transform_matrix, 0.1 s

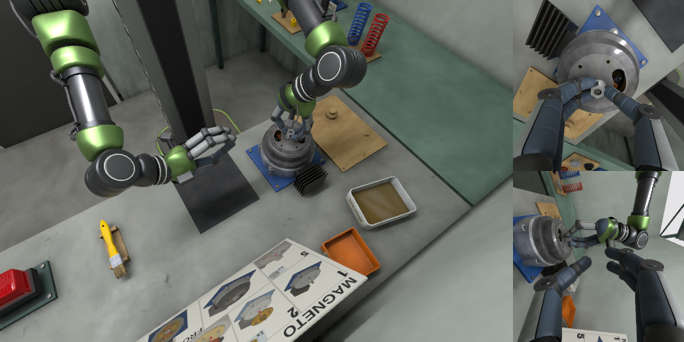R 571 -87 204, 4 100 4, 6 -4 100, 20, tips 0 -19 145, 12 18 147, -12 19 147. L 579 97 122, 1 0 -100, -82 -58 -1, 11, tips 0 15 144, 12 -13 146, -12 -13 146. Base. Camera 884 -219 665, -40 28 -87, 54 84 1
right matrix: -0.997 0.059 0.043 0.571 0.041 -0.045 0.998 -0.087 0.061 0.997 0.042 0.204; gripper: 0.020; thumb: 0.000 -0.019 0.145; index: 0.012 0.018 0.147; middle: -0.012 0.019 0.147
left matrix: 0.576 -0.817 0.012 0.579 -0.817 -0.576 0.005 0.097 0.003 -0.013 -1.000 0.122; gripper: 0.011; thumb: 0.000 0.015 0.144; index: 0.012 -0.013 0.146; middle: -0.012 -0.013 0.146
base: 0.000 0.000 0.000

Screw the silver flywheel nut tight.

right matrix: -0.997 0.060 0.043 0.572 0.040 -0.045 0.998 -0.087 0.062 0.997 0.042 0.204; index: 0.012 0.018 0.146
left matrix: -0.067 -0.998 0.005 0.579 -0.998 0.067 0.001 0.097 -0.001 -0.004 -1.000 0.122; gripper: 0.000; thumb: 0.000 0.002 0.139; index: 0.012 -0.003 0.142; middle: -0.012 -0.003 0.142
